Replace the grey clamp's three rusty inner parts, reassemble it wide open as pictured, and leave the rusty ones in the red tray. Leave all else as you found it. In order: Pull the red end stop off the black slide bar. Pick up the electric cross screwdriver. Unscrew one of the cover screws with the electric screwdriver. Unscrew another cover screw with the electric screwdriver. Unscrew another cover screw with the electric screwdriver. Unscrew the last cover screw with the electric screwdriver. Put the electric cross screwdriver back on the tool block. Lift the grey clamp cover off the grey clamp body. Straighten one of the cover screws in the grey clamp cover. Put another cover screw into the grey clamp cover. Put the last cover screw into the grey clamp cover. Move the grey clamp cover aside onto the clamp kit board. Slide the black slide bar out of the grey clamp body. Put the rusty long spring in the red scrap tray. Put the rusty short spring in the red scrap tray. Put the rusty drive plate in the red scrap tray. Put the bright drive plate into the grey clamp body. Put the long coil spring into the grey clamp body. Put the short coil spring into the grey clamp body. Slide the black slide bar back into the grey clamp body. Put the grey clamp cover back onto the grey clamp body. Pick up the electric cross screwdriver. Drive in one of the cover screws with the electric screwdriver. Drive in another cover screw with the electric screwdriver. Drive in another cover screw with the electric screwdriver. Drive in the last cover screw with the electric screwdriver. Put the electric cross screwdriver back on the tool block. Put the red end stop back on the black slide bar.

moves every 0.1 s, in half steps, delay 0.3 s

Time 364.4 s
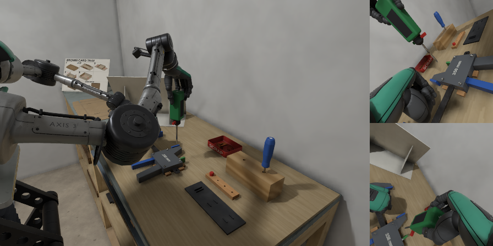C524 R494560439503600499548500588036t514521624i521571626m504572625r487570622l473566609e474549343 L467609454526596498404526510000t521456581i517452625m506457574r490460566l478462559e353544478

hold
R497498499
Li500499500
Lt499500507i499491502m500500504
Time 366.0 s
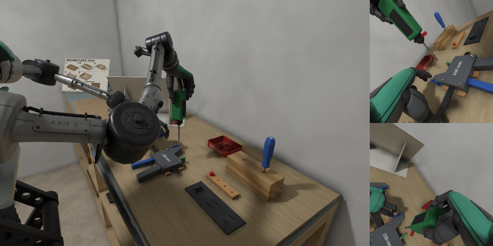C524 R496559438503600498552500585036t514520624i522571626m504572625r487570622l473566609e475547342 L467609454526596498404526510096t515512623i524394624m506394625r490460566l479461559e353544478

R520492491500506500500 L485498515499492498500t500496501i500508501m500505500
R544488480500514500500 L468496532498482495500t500490501i500513501m500511500
R568484470500522500500t503536487i498480494m500488496r501494498 L451496548498474490500t500489501i500514500m500513500
R582482463500528500500 L440494557497468488500t500487500i500512500m500513500
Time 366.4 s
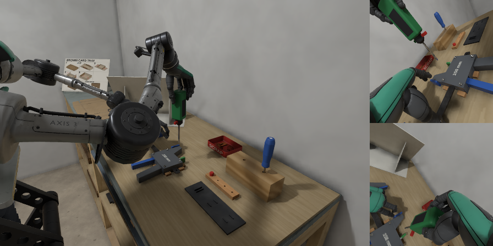C524 R496559438503600498553500585036t515520624i522571626m504572625r487570622l473566609e475547342 L467609455526596498404526509096t515512623i524394624m506393625r490460566l479461559e353544478

R591478459500530500500 L434494562496464486500t500488500i500513500m500513500
R595478458500530500500 L433494565496464486500t500488500i500513500m500512500
R597480457500530500500t502538486i500479494 L433494565496464486500t500488500i500505500m500511500
R597482457499530498500 L433494565496464486500t500496500i500504500m500505500
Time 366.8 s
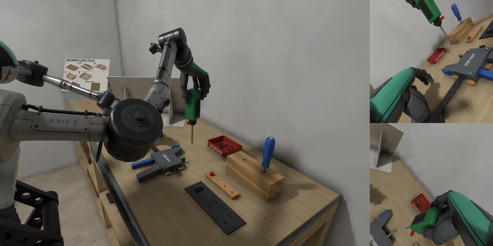C524 R511557432502600498566500575036t516520624i521571626m504571625r487570622l473566609e476545340 L457608466533594502406533489071t515497624i524412625m506410625r490460566l479461559e340544477

R596488460499526498500 L434496564496464486500t500497500m500504500
R594496460499520498500 L434496564496464486500t500501500i500501500m501500500
R590510462 L434494564498464486500t500495500i500502500m500503500r500500499l500500499
R585516464t501537487 L434492564496464486500t500498500i500501500m500501500r500500499l500500501
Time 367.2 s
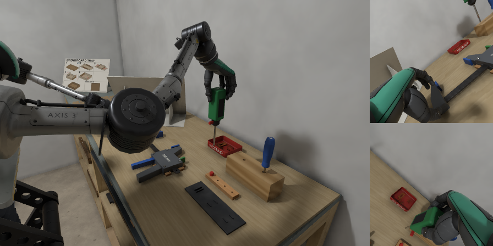C524 R531553422501600497581501559036t516520624i521571626m504571625r487570621l473566609e478540339 L443606480541591509416542464050t515486624i524422625m506421625r490460566l479461559e326541474

R568516470 L435494566496462486500t500496500i500502500m500502500l500501500
R548510479 L435494566496462486500t500499500i500499500m500500501r500500501l500500501
R524506489 L434494564496464486500i500499500
L434494564496464486500t500501500m500499500
